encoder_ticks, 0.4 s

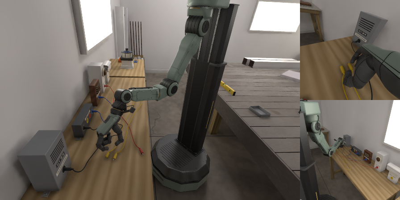R joints -2 24 79 15 -65 10, 744 110 41, 0 35 -94, 100 -4 -1, 18, tips 23 31 128, 23 83 130, 8 53 90, -13 48 79. Torso joints 651. Base. Camera 965 644 627, -56 -67 -49, -78 62 4
2027,2319,2951,2219,1309,2157,18,23,31,128,23,83,130,8,53,90,-13,48,79,651,0,0,2048

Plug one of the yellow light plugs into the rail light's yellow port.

1992,2318,2876,2197,1399,2178,18,23,31,128,23,83,130,8,53,90,-13,48,79,651,0,0,2048
